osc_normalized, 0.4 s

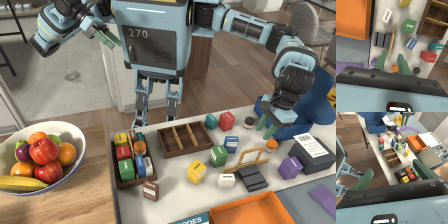R 351 -43 394, 8 81 -58, 91 18 38, 110. L 479 531 216, 9 -15 -98, -86 -52 0, 32. Base. Camera 1069 342 786, -71 -18 -68, -25 97 1

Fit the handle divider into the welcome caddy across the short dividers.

[0.000, 0.000, 0.000, 0.000, 0.000, 0.000, -1.00, -0.003, 0.000, -0.179, 0.000, 0.000, 0.000, 0.42, 0.000, 0.000, 0.000]
